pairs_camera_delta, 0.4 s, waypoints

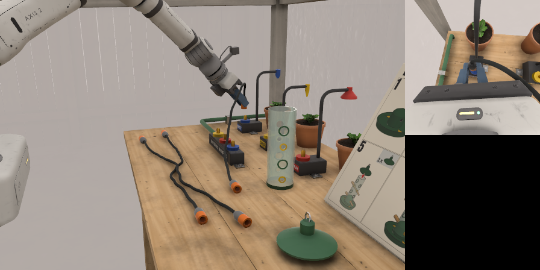R 128 -106 1247, 62 62 48, 43 24 -87, 17. Camera 344, -2 -96 -28

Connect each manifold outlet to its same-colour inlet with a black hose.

position x=+2 y=+1 z=+1 rotation rx=-0.1 ry=+0.0 rz=-0.3 grip=-17
